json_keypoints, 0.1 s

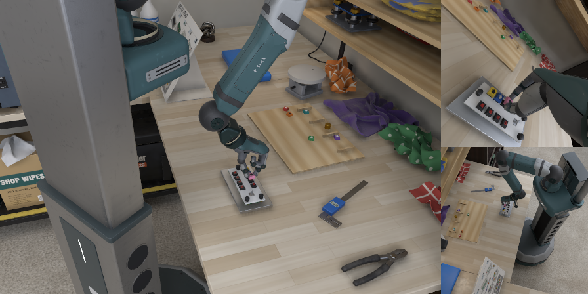R 291 -176 56, -3 -4 -100, 81 -58 0, 4, tips 15 32 124, 16 57 126, 7 45 63. Base. Camera -430 -616 761, 64 49 -59, 62 -79 2
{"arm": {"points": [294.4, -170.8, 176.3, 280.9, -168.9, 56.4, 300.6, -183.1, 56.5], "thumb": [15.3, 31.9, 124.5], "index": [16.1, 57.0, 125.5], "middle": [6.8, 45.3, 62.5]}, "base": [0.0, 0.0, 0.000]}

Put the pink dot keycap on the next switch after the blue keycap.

{"arm": {"points": [294.5, -170.8, 174.2, 282.7, -170.1, 54.4, 298.9, -181.9, 54.4], "thumb": [16.3, 43.3, 121.4], "index": [17.8, 46.2, 121.7], "middle": [6.8, 45.2, 62.4]}}
